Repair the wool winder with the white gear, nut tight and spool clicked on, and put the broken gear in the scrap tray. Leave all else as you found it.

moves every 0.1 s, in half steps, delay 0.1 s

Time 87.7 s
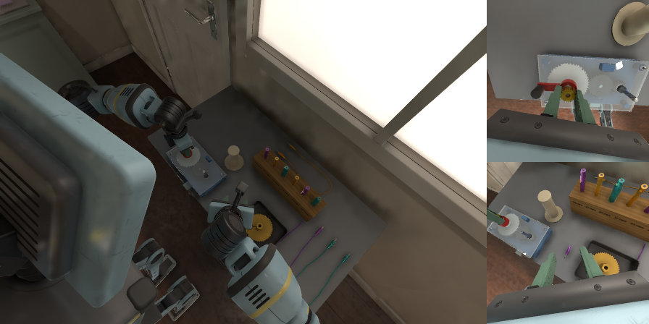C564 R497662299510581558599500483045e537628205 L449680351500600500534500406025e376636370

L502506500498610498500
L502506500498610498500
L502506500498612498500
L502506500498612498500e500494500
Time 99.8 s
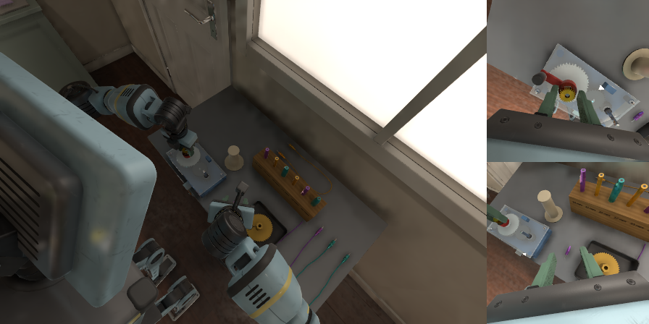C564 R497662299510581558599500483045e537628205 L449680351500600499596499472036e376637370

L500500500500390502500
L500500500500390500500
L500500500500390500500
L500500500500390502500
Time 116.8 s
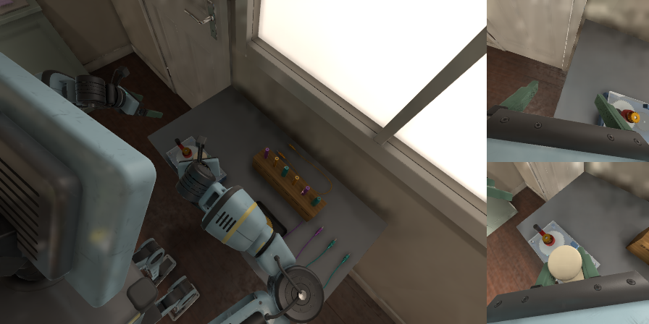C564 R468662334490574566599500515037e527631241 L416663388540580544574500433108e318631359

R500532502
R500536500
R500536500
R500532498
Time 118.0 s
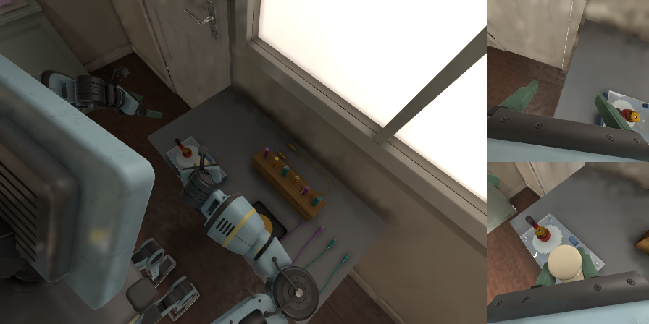C564 R468673334490572568599500515037e527638240 L416662388540580544574500433108e318631359

hold
R500522500
R500514500
R500504500
R500496500
R500494500
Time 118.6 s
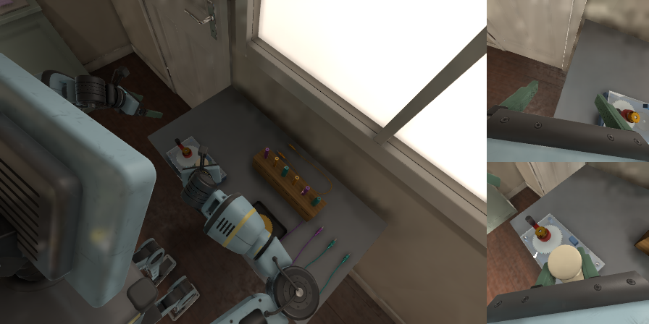C564 R468673334490572568599500515037e527638240 L416663388540580544574500433108e318631359

hold
hold
R500496500
R500498500496500500519
hold
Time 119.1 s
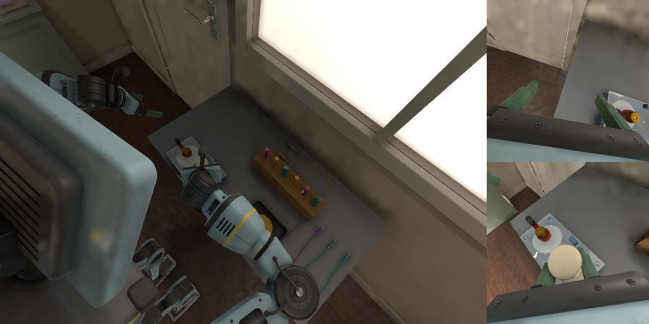C564 R468672334490572568599500515047e527638240 L416662388540580544574500433108e318631359

R500502498
hold
hold
R501494492
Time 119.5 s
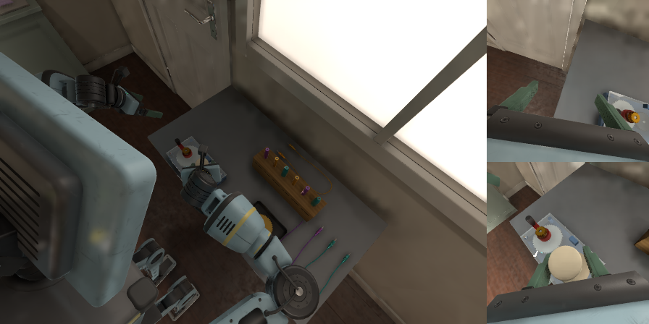C564 R468672334490574567599500515056e527637240 L416662388540580544574500433108e318631359

R503484484
R504466470
R507454457498500500506
R516448445498504500500e519460461
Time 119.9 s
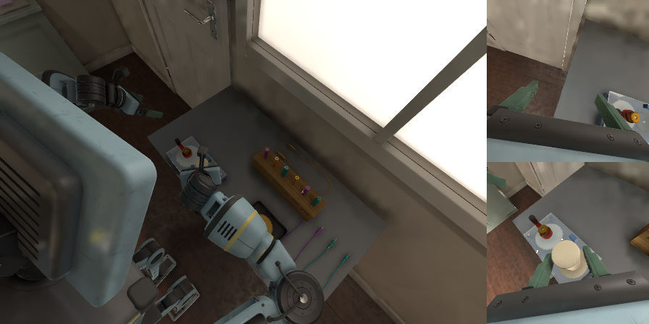C564 R469666328490574567599500515060e529634236 L416663388540580544574500433108e318631359

R526450438496508500519 Le498494500
R544466433492516501500
R564486434490524501521
R576506435488528501500
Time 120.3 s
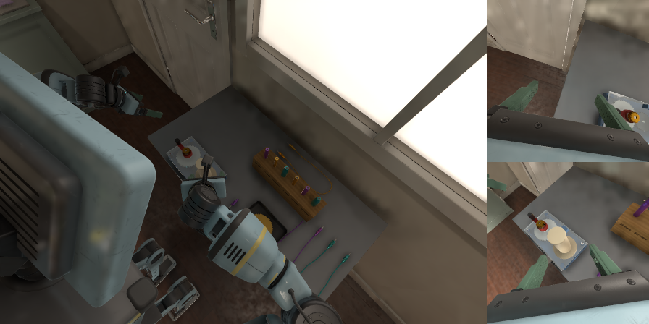C564 R478658314497577564600501504093e534627224 L416662388540580544574500433108e318630359

R580516441490528499514
R573518447492522499500e513500429
R563514454494518498503e510498435
R546508465496512500500
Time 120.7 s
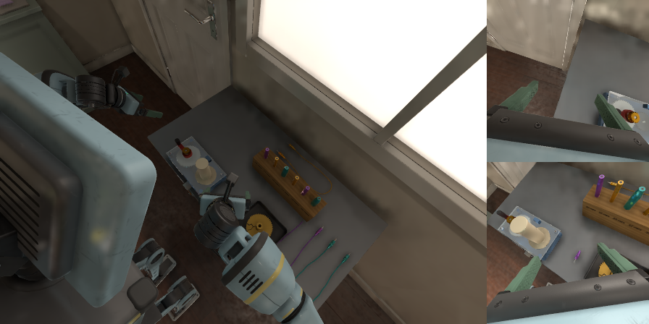C564 R494661302508580559599500486110e537627209 L416663388540580544574500433108e318631359

R527504478498506500500
R511500491
hold
hold
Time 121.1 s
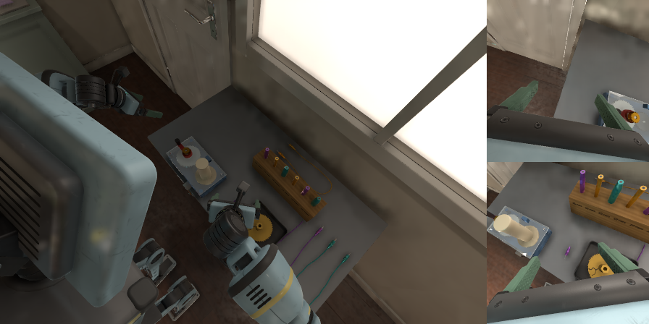C564 R498662299509581558599500484110e537628204 L416662388540580544574500433108e318631359

hold
hold
hold
hold
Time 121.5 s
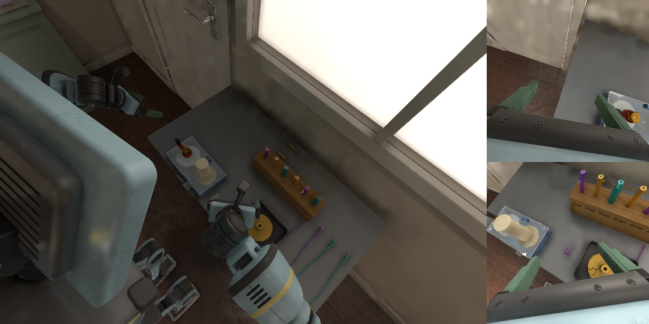C564 R497662299509581558599500484110e537628205 L416663388540580544574500433108e318631359

hold
hold
hold
hold
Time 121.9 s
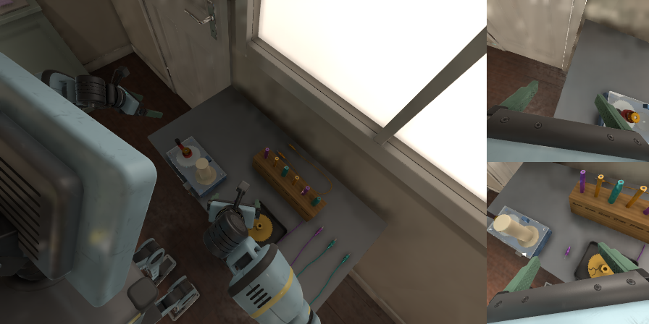C564 R497662299509581558599500484110e537628205 L416663388540580544574500433108e318631359

done
